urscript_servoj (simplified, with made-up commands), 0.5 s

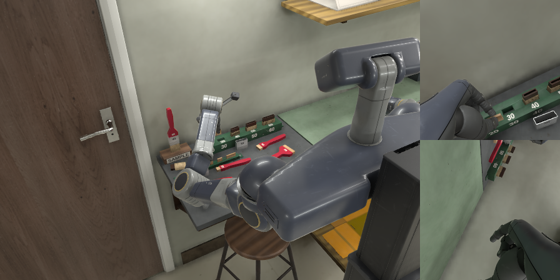R joints 106 59 -80 85 111 -38 -134, 487 -572 137, 78 -52 -35, 55 84 -1, 49, tips 15 3 124, 15 90 126, 6 44 74, -10 41 66, -21 39 60. L joints 15 66 -54 65 39 -70 42, 676 55 125, 2 -26 -97, -100 -3 -1, 0, tips 15 -40 124, 16 -55 125, 6 -44 66, -10 -42 58, -21 -41 53. Torso joints 521. Base. Camera -401 527 959, 74 -30 -60, -42 -90 -7
right: servoj([1.8524, 1.0317, -1.3981, 1.4890, 1.9367, -0.6602, -2.3302])
right: rq_move(125)
right: set_thumb([0.015, 0.003, 0.124])
right: set_index([0.015, 0.090, 0.126])
right: set_middle([0.006, 0.044, 0.074])
right: set_ring([-0.010, 0.041, 0.066])
right: set_little([-0.021, 0.039, 0.060])
left: servoj([0.2671, 1.1606, -0.9392, 1.1384, 0.6829, -1.2287, 0.7341])
left: rq_move(255)
left: set_thumb([0.015, -0.040, 0.124])
left: set_index([0.016, -0.055, 0.125])
left: set_middle([0.006, -0.044, 0.066])
left: set_ring([-0.010, -0.042, 0.058])
left: set_little([-0.021, -0.041, 0.053])
set_torso([0.521])
set_base([0.000, 0.000, 0.0000])

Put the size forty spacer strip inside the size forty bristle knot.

right: servoj([1.8540, 1.0335, -1.3990, 1.4931, 1.9357, -0.6593, -2.3267])
right: rq_move(124)
right: set_thumb([0.014, 0.003, 0.124])
right: set_middle([0.006, 0.044, 0.075])
right: set_ring([-0.010, 0.041, 0.065])
left: servoj([-0.0313, 1.2631, -0.9272, 0.7934, 0.6246, -1.0986, 0.8173])
left: set_thumb([0.016, -0.046, 0.122])
left: set_index([0.017, -0.049, 0.123])
left: set_little([-0.022, -0.042, 0.052])
set_base([0.000, 0.000, -0.0002])
